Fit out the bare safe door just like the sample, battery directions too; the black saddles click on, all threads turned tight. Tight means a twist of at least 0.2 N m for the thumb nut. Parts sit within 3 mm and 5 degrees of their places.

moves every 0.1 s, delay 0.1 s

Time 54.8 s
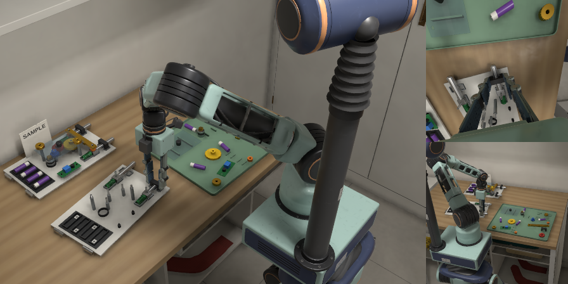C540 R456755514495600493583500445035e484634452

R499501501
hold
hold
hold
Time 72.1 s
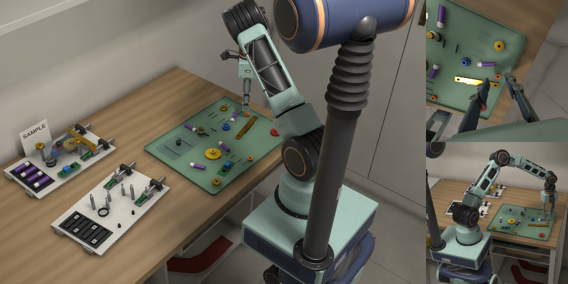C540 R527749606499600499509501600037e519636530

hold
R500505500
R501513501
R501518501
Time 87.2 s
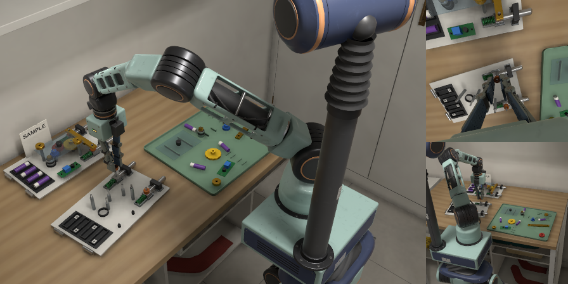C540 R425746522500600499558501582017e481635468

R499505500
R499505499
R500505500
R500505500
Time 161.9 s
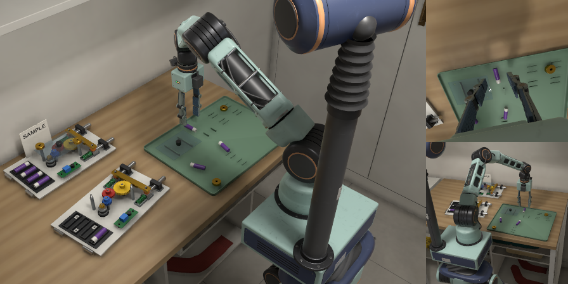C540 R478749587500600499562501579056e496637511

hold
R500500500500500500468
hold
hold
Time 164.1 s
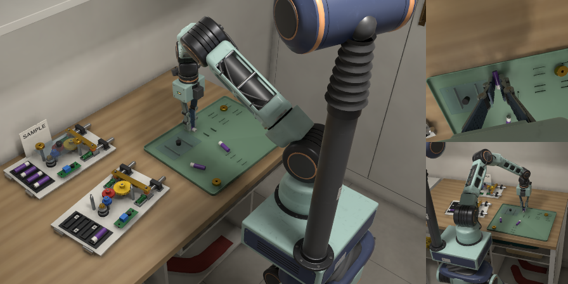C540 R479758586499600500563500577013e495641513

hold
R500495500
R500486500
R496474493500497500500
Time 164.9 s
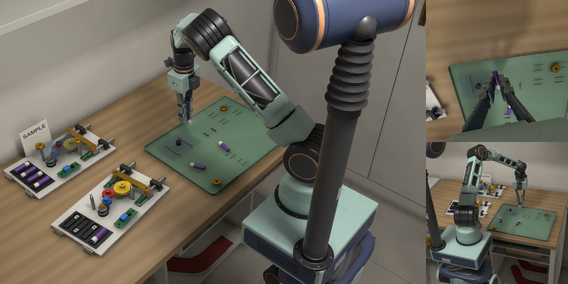C540 R473743575498600501550500586013e496628500

R468494444499477499500
R469497444500477500500e499486467
R468498444500476500500
R467498443499476500500
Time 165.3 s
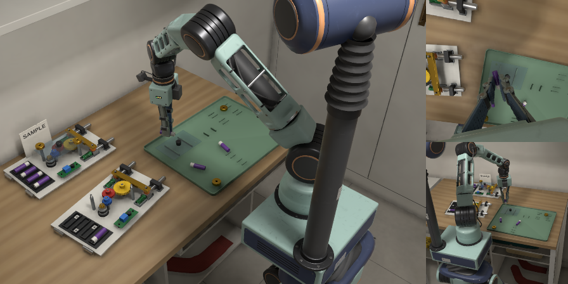C540 R459740550499600501517500598013e497621485

R467497443499476500500
R467497443499477500500
R467497444500477500500e498497474
R468498445500477500500e497500475
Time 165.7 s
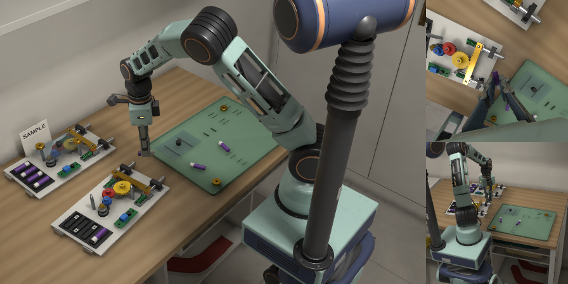C540 R445739525499600500481500598013e497618474

R468498444500477500500e497501479
R467498444499476500500e496502480
R467498444499476500500
R468500445500477501500
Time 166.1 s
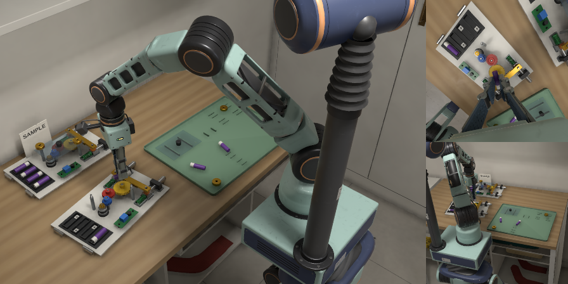C540 R430738499500600500447500585013e495620464

R468502445500477501500
R471513449499479500500
R475529457499482500500
R483534471500488501500e482523488
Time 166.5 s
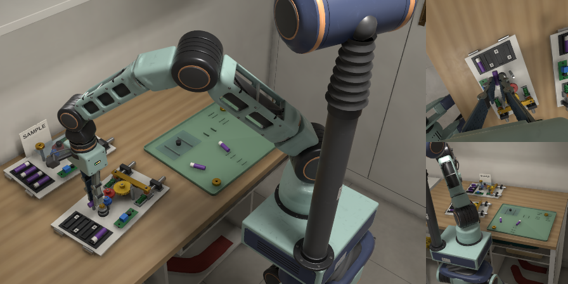C540 R417742476500600500422500562013e488627458

R492527487500495501500
R498517496
hold
hold
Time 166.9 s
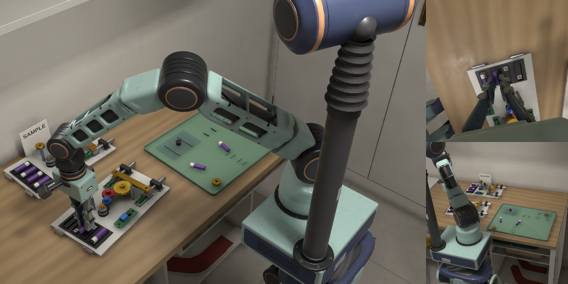C540 R414752470499600500417500556013e485632456

hold
R500500501
hold
hold
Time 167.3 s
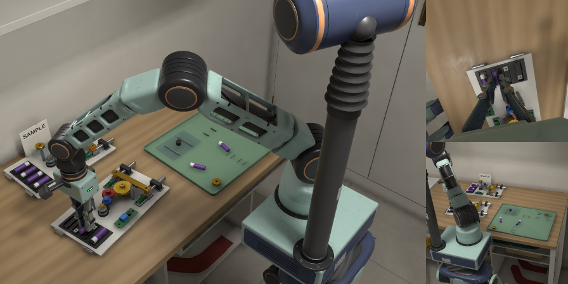C540 R414752470499600500417500556013e485631456

hold
R500501500
R501503499
R502504499
R502504499500499500500
R501504500
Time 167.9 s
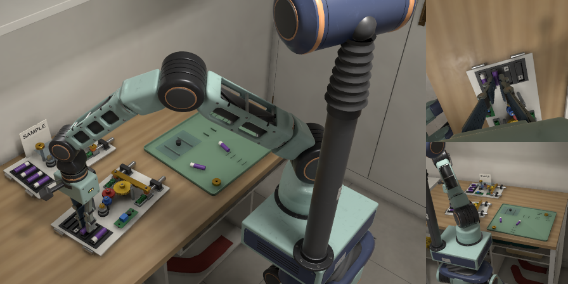C540 R414753470499600500417500556013e485632456

R501505501
R500505500
R500504500
R500505500
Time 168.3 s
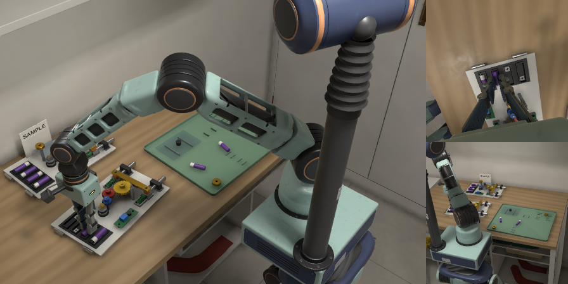C540 R415755470499600500417500556013e484633456

R500506500
R500507500
R500509500
R499501500
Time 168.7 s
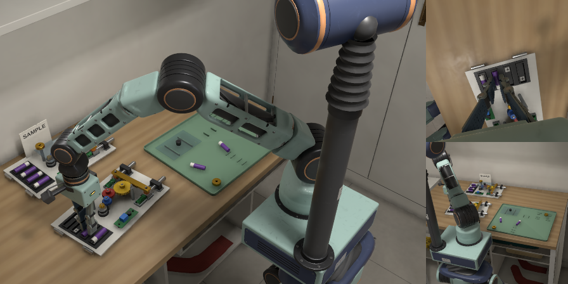C540 R415756470499600500417499556013e484633456

R500501500
hold
hold
hold
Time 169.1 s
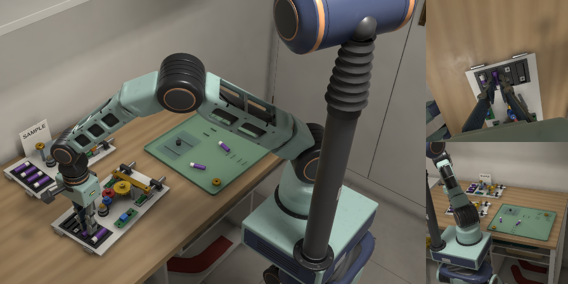C540 R415756470499600500417499556013e484633456

hold
R500501500500500500510
R500501500500500500507
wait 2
R501500500
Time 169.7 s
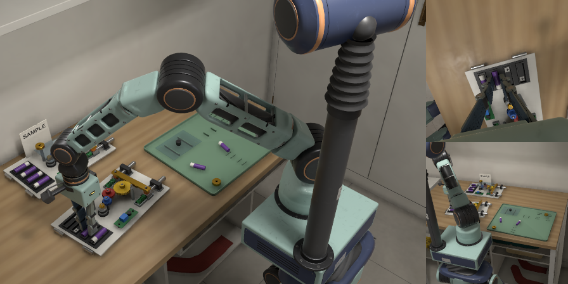C540 R415756470499600500417499556020e484633456

R501494500
R501490500
R500492500
hold
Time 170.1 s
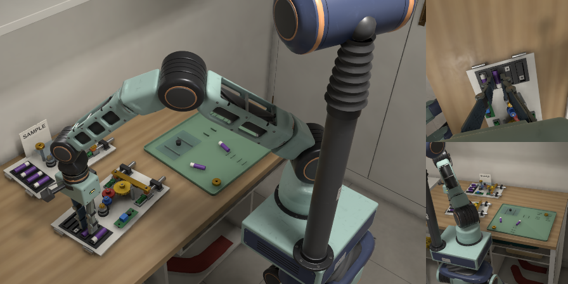C540 R415753470499600500417499555020e485631456

hold
hold
R500500500500500500480
hold
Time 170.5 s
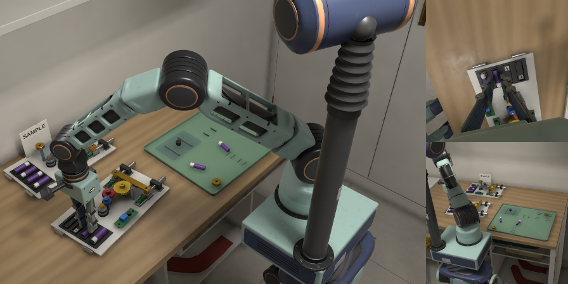C540 R415753470499600500417499555018e485631456

hold
hold
hold
R499501500
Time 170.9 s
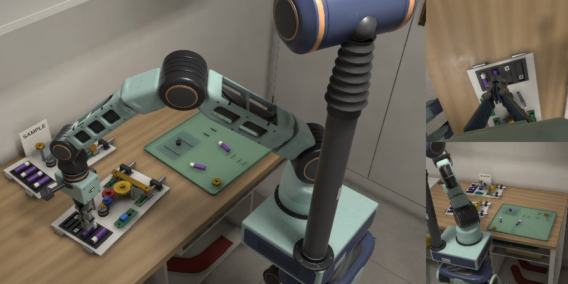C540 R415753470499600500417499555000e485631456

R499502500
R500504500
R500505500
R500506500
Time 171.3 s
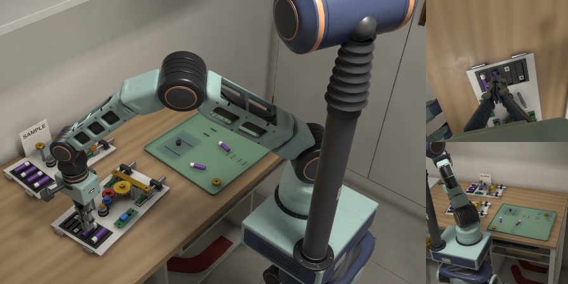C540 R415754470499600500417499555000e484632456

R500506500
R500508500
R499510500
R499512500
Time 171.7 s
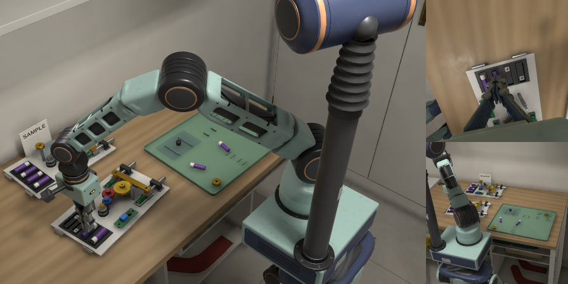C540 R415755470499600500417499555000e484632456

R499515500
R499517500
R498502500
R499502500
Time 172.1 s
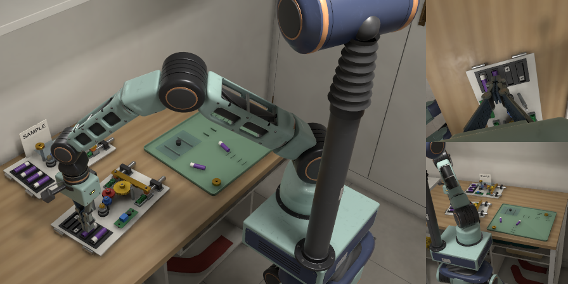C540 R415754470499600500417499555000e484632457

hold
hold
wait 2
R501500500
R501499500
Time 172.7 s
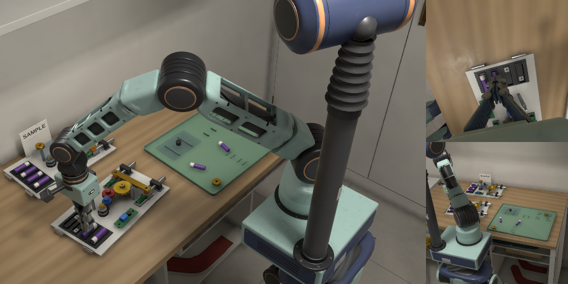C540 R414754470499600500417499555000e484632457

R501499500
hold
R500499500
hold
R500498500500500500540
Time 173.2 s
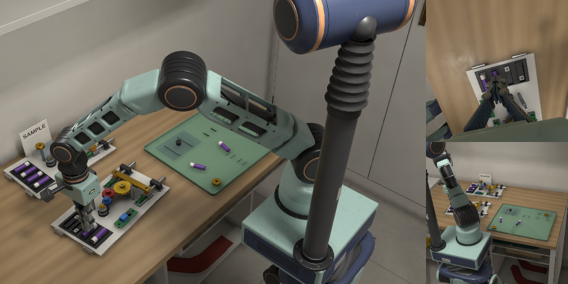C540 R415754470499600500417499555000e485632457

R500491500500500499540
R502481502501500499540
R509469509501500499540
R519461518501499500540
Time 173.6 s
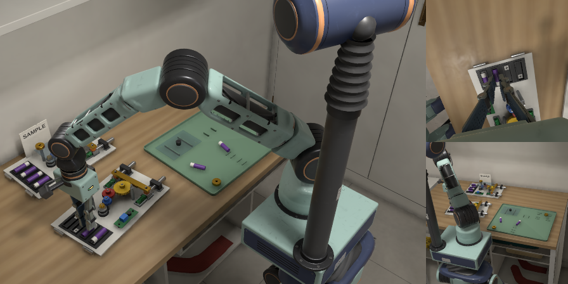C540 R415748471500600501417500555026e488627457

R533470531501497499527
R544485540500495499500e526474515
R548497544500495499500
R548502543501496499500
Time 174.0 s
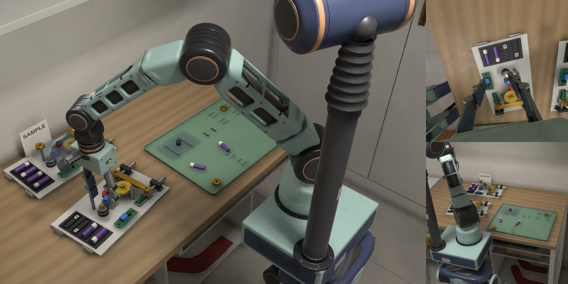C540 R431737486500600501414499551060e500615464

R549505544501496499500
R548505544501495499500
R549505545501495498500
R548505544501495498500
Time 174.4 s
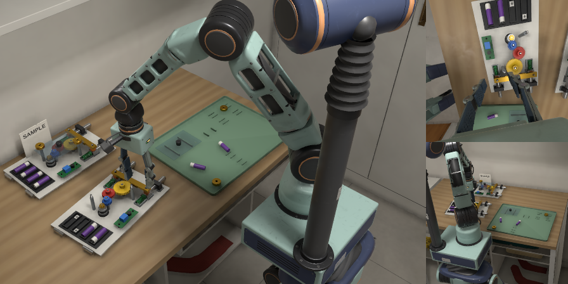C540 R452739505500600503411499545060e509609473

R548505544501496499500e514494516
R549505544501496499500
R548508544502495499500
R544512541502496499500
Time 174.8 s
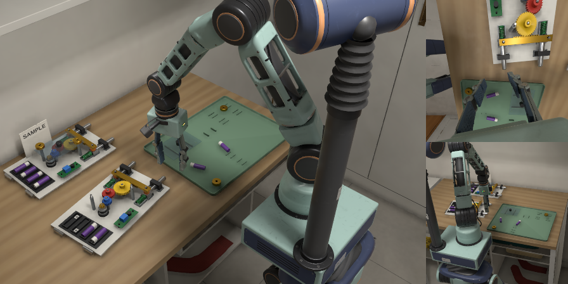C540 R473742525501600504408499538060e516607482

R533515530501497498500
R518515516501498498500
R507510506
hold
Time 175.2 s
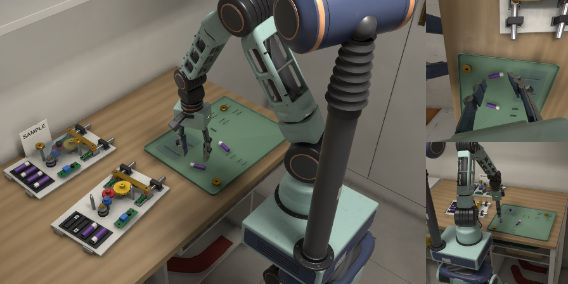C540 R486748537502600505406500535060e515609489

R500500500
R499500500
hold
hold
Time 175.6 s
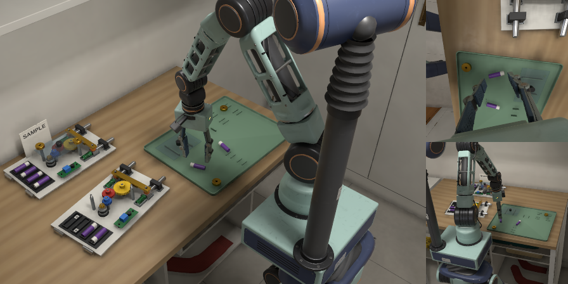C540 R486748537503600506406500535060e515609489

hold
R500508500
R501515500500500501500
R501517500
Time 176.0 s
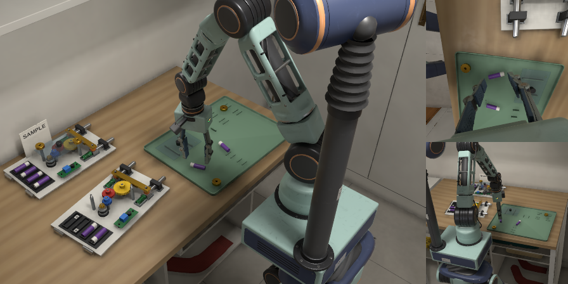C540 R486752537502600506406500535060e514610490

R501515500
R500511500
R500508500
hold
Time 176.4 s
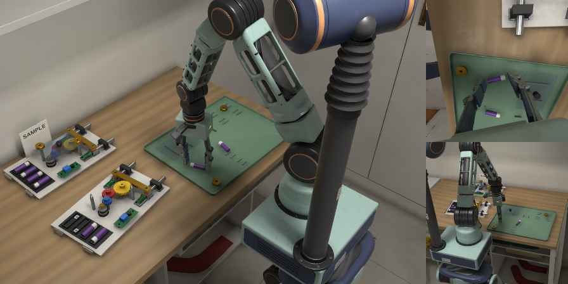C540 R486757537502600506406500535060e511613493

R500501500
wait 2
R500500500501500500480
hold
R500500500500500500500
